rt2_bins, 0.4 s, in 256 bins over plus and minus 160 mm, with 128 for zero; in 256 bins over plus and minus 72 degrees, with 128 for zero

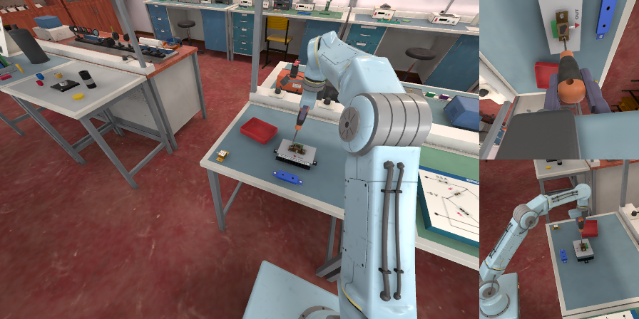R 626 250 223, 0 4 -100, -100 -9 0, 30. Camera 11 218 599, 60 28 -75, 42 -91 0

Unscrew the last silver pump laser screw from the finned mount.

0 124 136 128 128 127 209 177
